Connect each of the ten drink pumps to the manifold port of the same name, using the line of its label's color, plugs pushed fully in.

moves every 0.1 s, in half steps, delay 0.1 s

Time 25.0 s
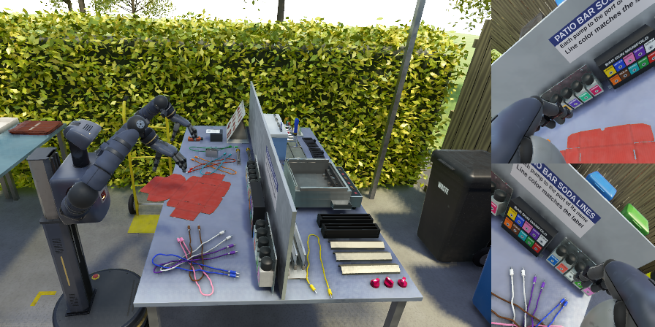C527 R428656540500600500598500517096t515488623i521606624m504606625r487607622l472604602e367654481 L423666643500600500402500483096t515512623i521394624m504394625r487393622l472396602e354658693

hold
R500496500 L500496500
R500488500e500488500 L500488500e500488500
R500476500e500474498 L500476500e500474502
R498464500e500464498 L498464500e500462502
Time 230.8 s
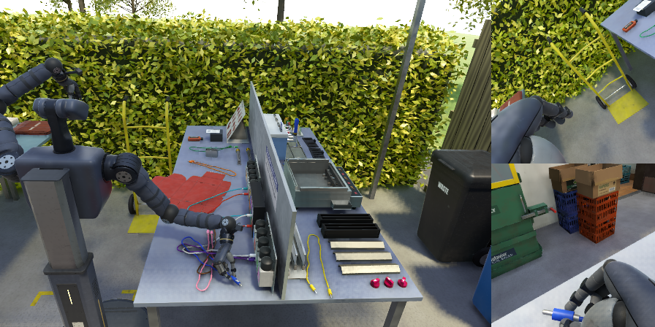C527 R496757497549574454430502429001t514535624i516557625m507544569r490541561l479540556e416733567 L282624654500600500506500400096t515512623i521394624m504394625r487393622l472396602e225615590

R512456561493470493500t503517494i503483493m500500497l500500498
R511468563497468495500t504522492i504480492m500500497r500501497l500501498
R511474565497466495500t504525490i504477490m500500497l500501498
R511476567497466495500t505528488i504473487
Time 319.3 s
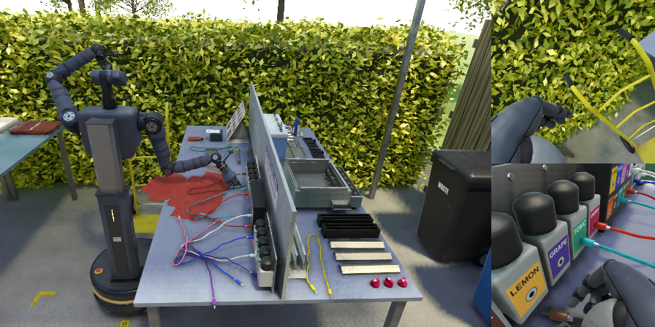C527 R500762694558579520530502405010t515529624i515565626m506544574r490540566l479539559e385742700 L273624795500600500507500400096t515512623i521394624m504394625r487393622l472396602e216615732

R509522495502494500500
R502524498
R498522500
R498514500
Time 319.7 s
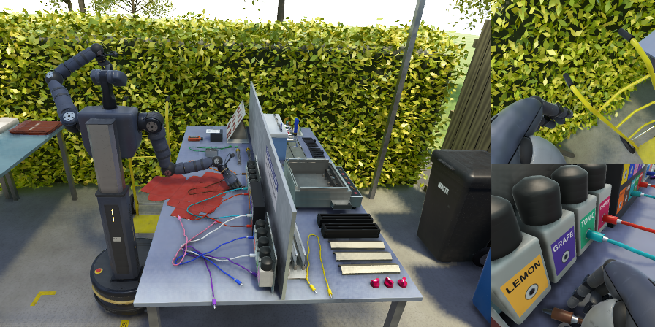C527 R502767694557579524534503406010t515529624i515565626m506544574r490540566l479539559e386742697 L273624795500600500507500400096t515512623i521394624m504394625r487393622l472396602e216615732

hold
R500504500500500500500
hold
Rt500503500i500496500
Rt500504500i500495500
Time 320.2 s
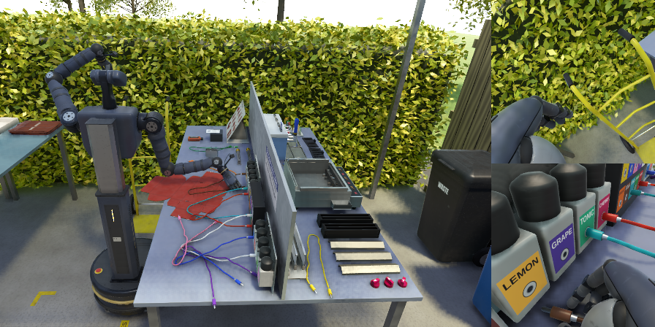C527 R501768694558578523534503406009t515529624i515564626m506544574r490540566l479539559e385742697 L273624795500600500507500400096t515512623i521394624m504394625r487393622l472396602e216615732

R500506502i500494500
Rt500503501i500494500
Rt500503501i501494500
Rt500501500i500497499
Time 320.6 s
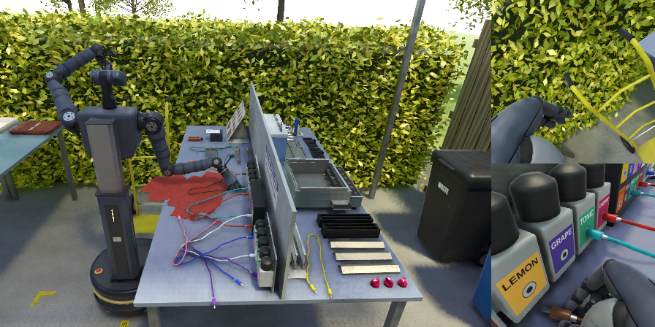C527 R502768693558578523534503406004t515533624i516560626m506544574r490540566l479539559e385742697 L273624795500600500507500400096t515512623i521394624m504394625r487393622l472396602e216615732

Rt501513495i502486494m500500498r500500499l500501499
Rt503525489i505474487m500500497r500500497l500500498
Rt504534483i507467482l501500497
Ri507469483m500500497r500500497l501501497
